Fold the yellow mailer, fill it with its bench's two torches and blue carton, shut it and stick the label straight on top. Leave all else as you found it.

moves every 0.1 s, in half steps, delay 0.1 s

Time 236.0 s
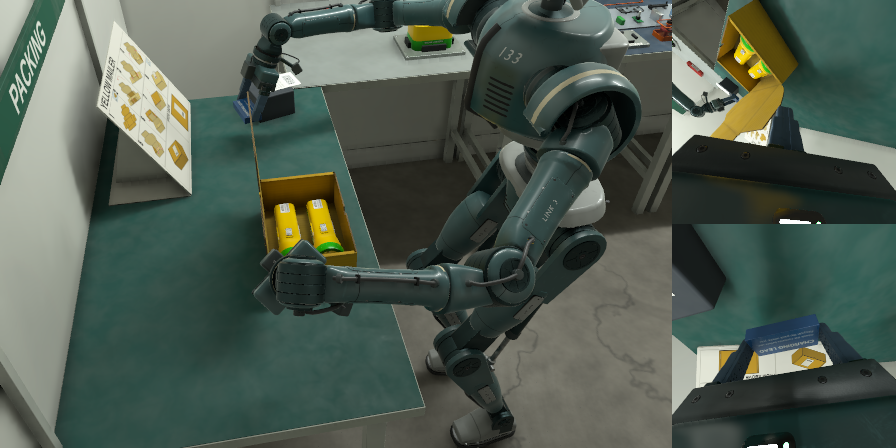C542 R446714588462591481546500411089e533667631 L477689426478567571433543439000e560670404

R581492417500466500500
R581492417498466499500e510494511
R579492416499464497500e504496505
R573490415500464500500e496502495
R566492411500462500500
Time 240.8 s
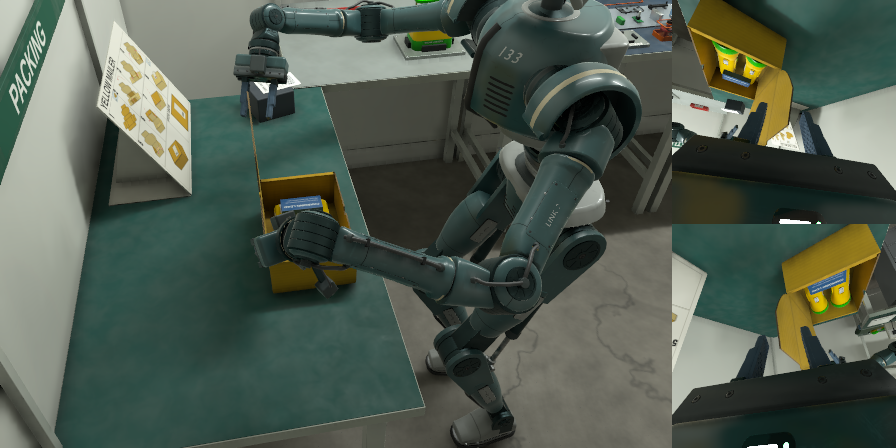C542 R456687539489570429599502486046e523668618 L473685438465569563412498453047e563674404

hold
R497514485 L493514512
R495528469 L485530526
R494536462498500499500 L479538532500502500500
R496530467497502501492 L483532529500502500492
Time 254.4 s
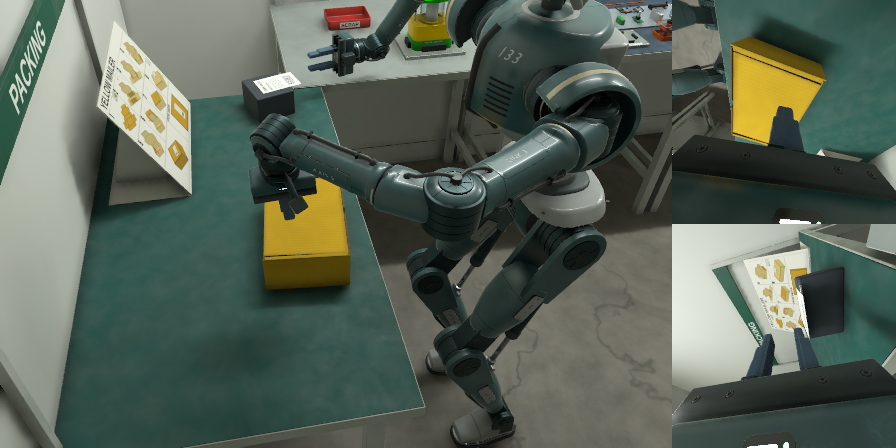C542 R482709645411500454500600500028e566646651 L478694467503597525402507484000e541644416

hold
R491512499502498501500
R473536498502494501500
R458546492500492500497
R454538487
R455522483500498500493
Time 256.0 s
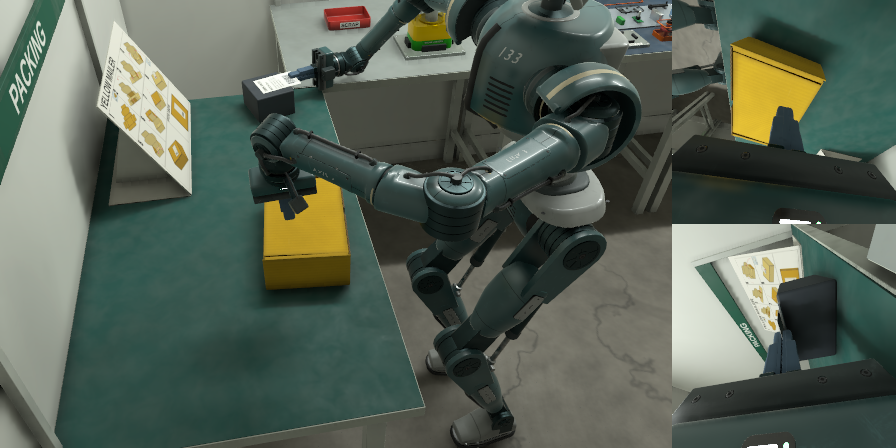C542 R468718640414500450500600500000e559661647 L478694467503597525402507484000e541644416

hold
hold
hold
R515478506
R526456506
R530448476501504498500
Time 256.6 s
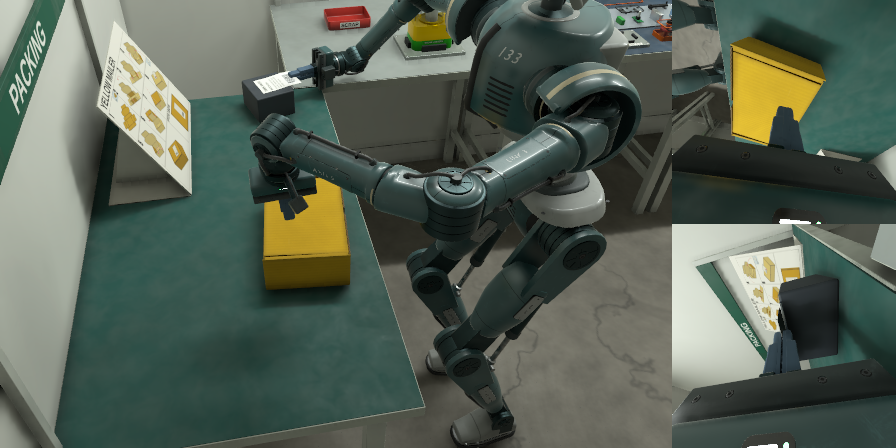C542 R468718640414500450500600500000e560659648 L478694467503597525402507484000e541644416

R522454434498506499500
R517462411500508500500
R515466400500508500500
R514474397500508500500
R513480394500508500500
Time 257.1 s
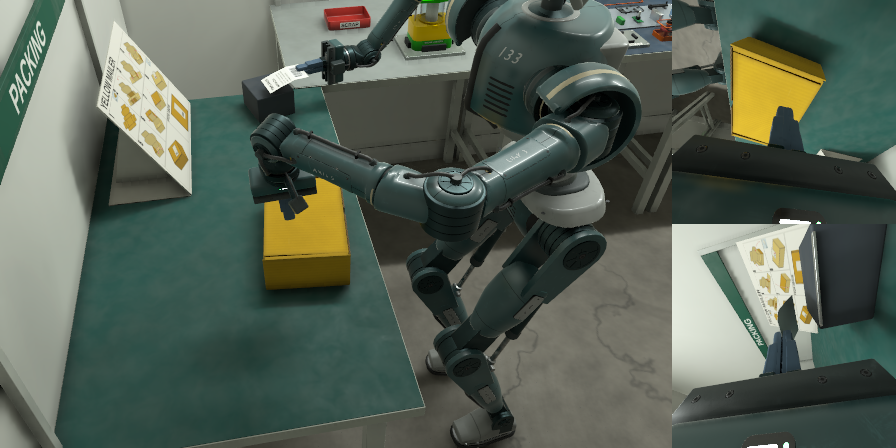C542 R475705625411500455500600500000e566643652 L478694467503597525402507484000e541644416

R513488394500508500500
R515492395500508500500
R516498393500508500500
R513502394500508500500
R513504394500508500500
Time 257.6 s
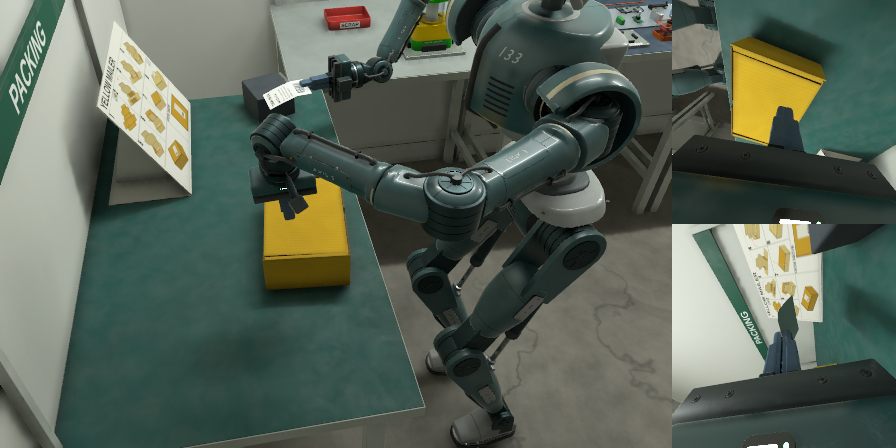C542 R478702599408500462500600500000e565645651 L478694467503597525402507484000e541644416

R515504395500508500500e463566481
R515504395500508500500e455570474
R512502396502508501500
R514504397503510499500
R515504395500510500500
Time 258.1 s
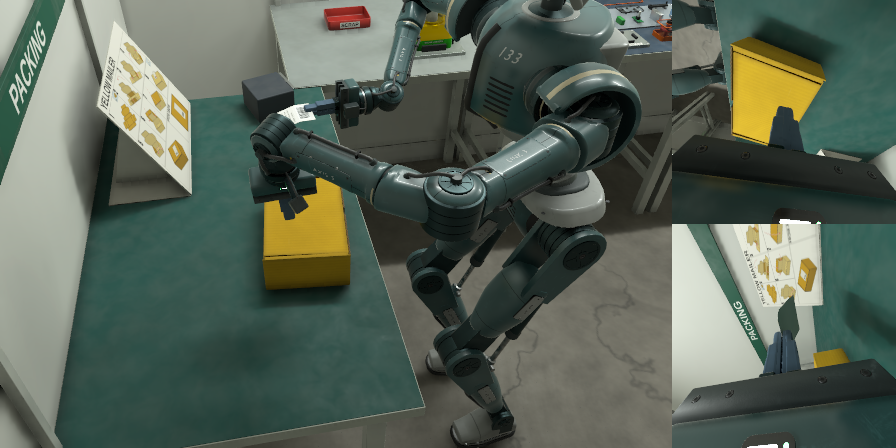C542 R482703571405500469500600499000e555663645 L478694467503597525402507484000e541644416

R515504395500508500500
R513504394500508500500
R513502394500510500500e458586406
R515502395500510500500e461578396
R514502397500508500500
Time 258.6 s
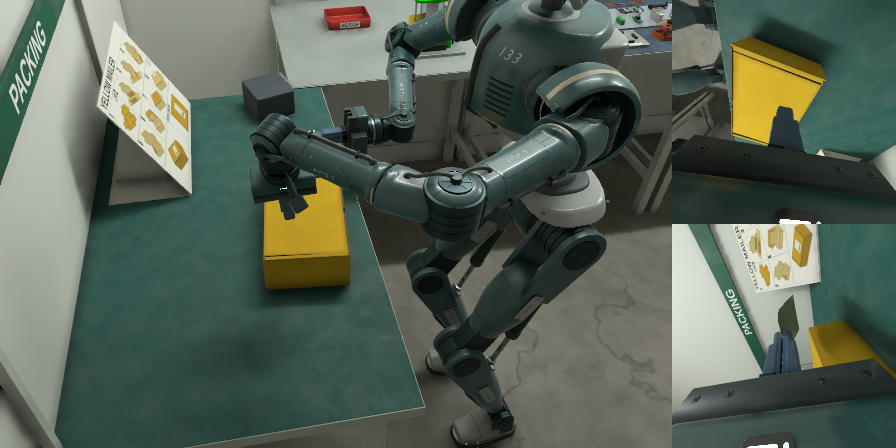C542 R486704543403500477500600500000e544688626 L478694467503597525402507484000e541644416

R513504394500508500500
R513504394500510500500
R516504393501510498500e491544377
R515504395501508498500e494532379
R514502401500508500500e501522387
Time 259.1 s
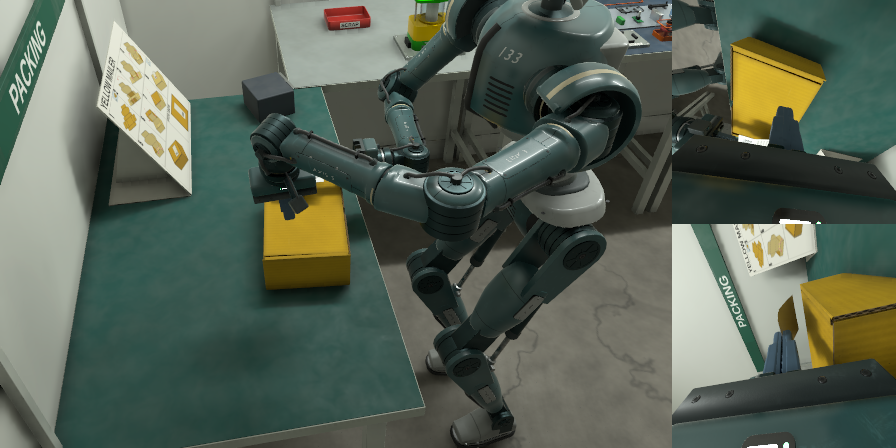C542 R489704515401500487500600500000e540705594 L478694467503597525402507484000e541644416

R508502438
R504500477
hold
hold
hold
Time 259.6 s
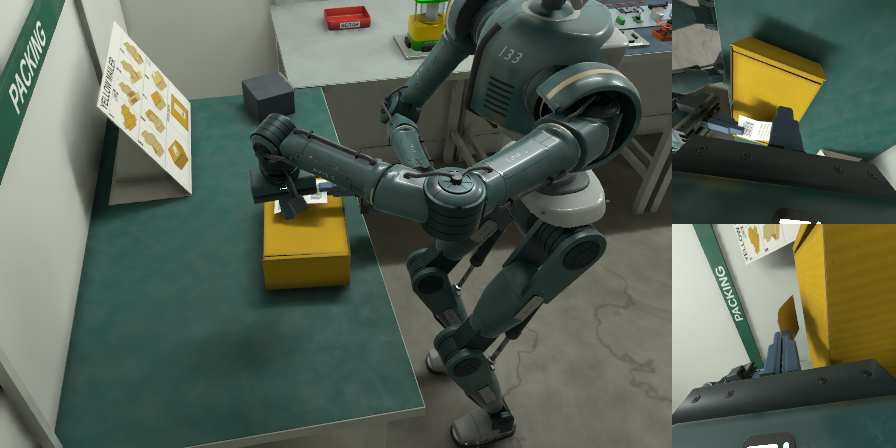C542 R492705499400500491500600500000e540708578 L478694467503597525402507484000e541644416

hold
hold
R499500502
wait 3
R502508501499498497500 L494516538500504500500
R502516504500498496500 L488530576500506500500
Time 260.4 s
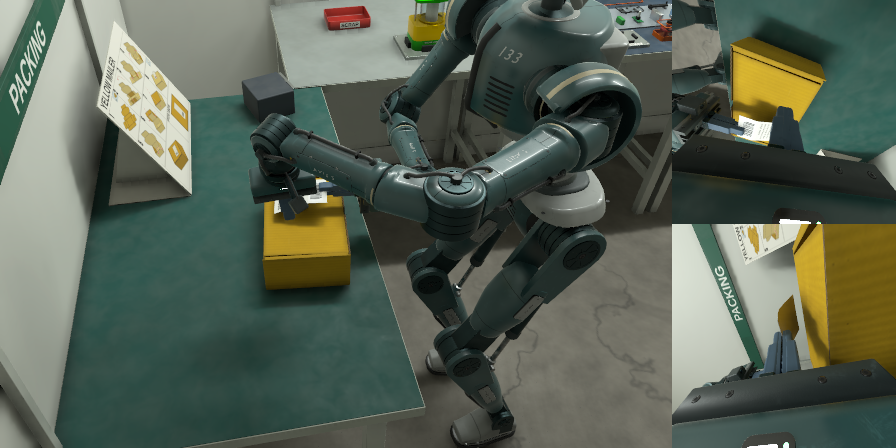C542 R492705499400500491500600500000e540708579 L478694468503597525402507484000e541644416

R501522505500498496500 L484538595500508500500e462512561
R502522504500496496500 L483536592500508500500
R504522500500496496500 L486538584500506500500
R503520502500498496500 L489540575502506501500
L492542549
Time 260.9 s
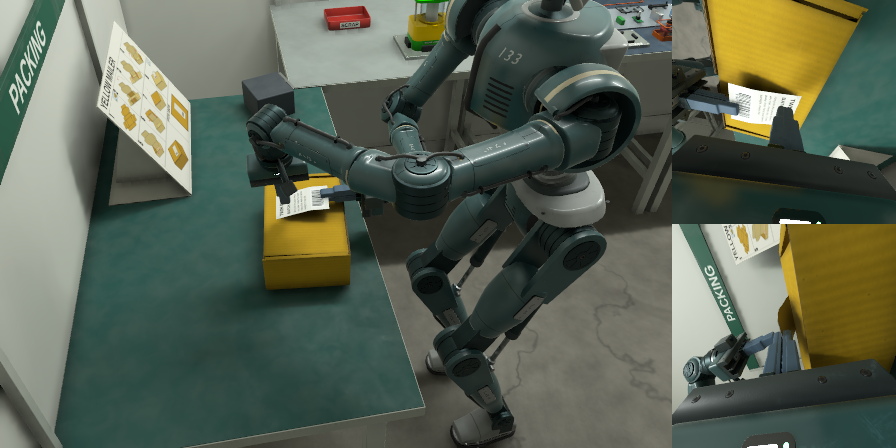C542 R492710500401504488504600500000e541709581 L474703489505597524401508491000e532648431

R502504501 L495544525
L499544506499500502500
R500500500500498500510 L501540503
R500496500500498500508 L500522500
R500494500500500500509 L500510500
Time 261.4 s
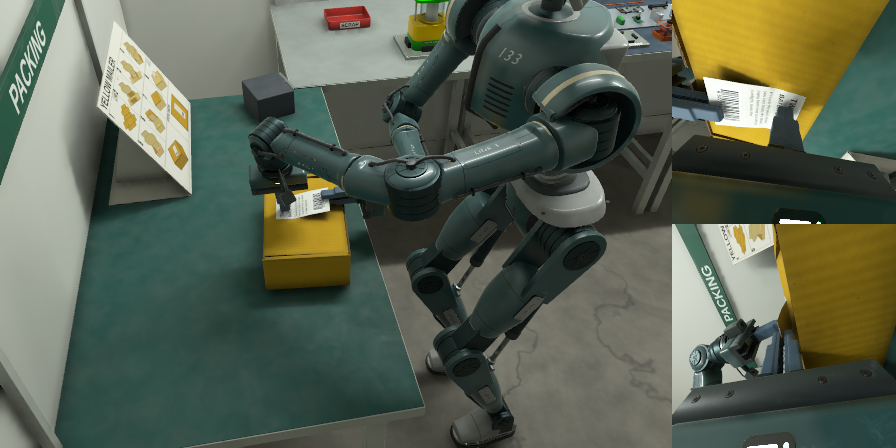C542 R493711500401505487505600501007e542709582 L473714496505597525401507492000e530654438

R498494499
R500494500
R514496504
R529498505
R539500504
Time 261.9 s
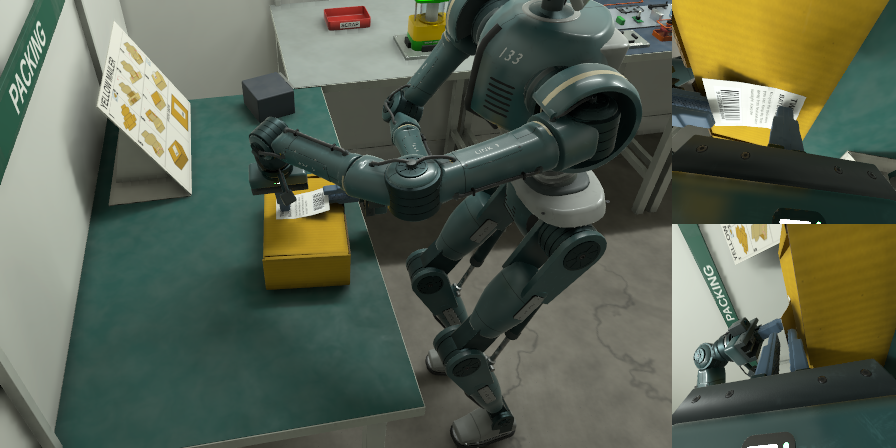C542 R495710500401505488505600501013e542709582 L473714496504597524401506492000e531654438

R535500511e509502508 L500508500
R520496544 L503496499
R502492584 L509482501
R492492604 L537480503e508484470
R488490604500500500503 L560492505
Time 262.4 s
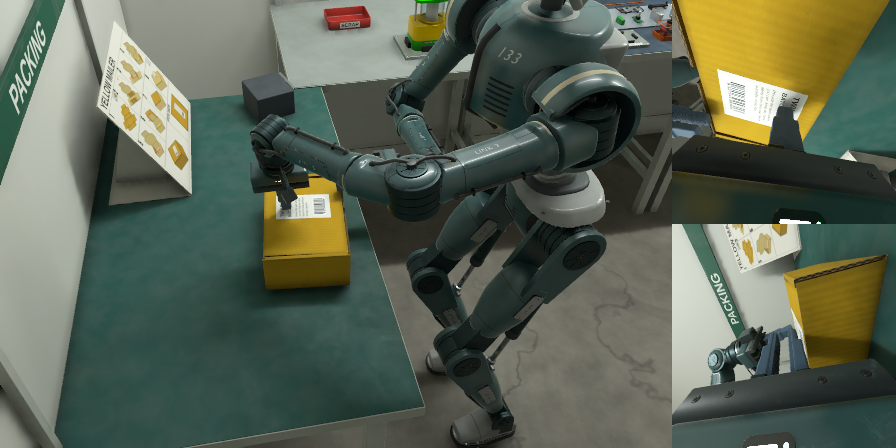C542 R500709513401505487505600501013e544709591 L474712496505597524401507492000e531653437

R480490602501500498500e501454602 L548514500
R472492599501500498514e500444599 L521530500
R468494595499500497500e505440591 L504524500
R471494590499502497515e512438583 L500508500
R470496587e516436576 L502494501
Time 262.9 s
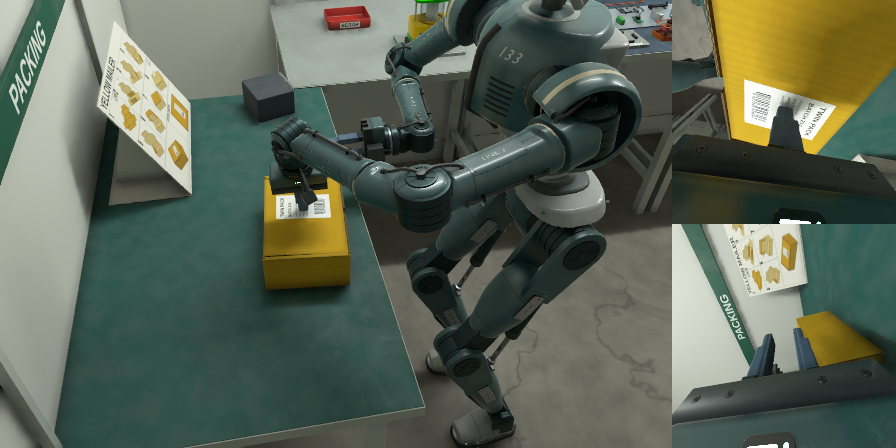C542 R494707539401507487507600501031e545696619 L482714497504597525400506492000e533653430

R472496581501500498500e517434570 L509480501
R484496551501500498500 L537480503
R496498519 L560492505
L547516502
L519530499
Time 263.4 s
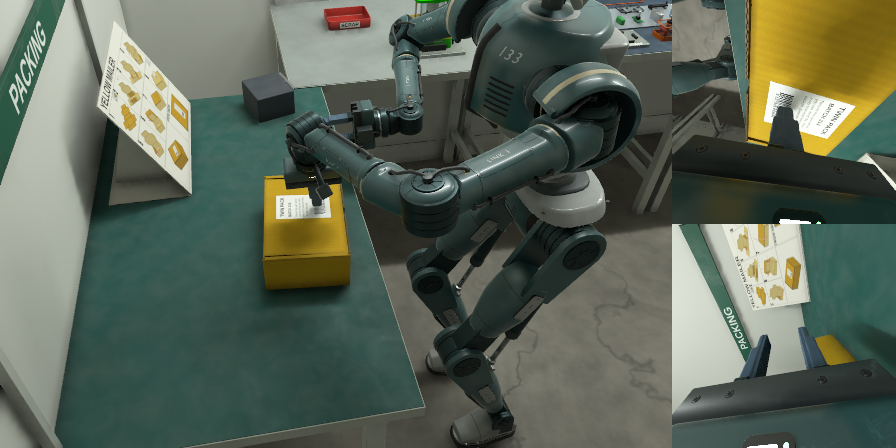C542 R490706553401509487509600501040e548683632 L490711498504597524400506492000e535652426

L503524502
L500506500
L500480500
L500448496499500497510e498470496
L496428475e508458479
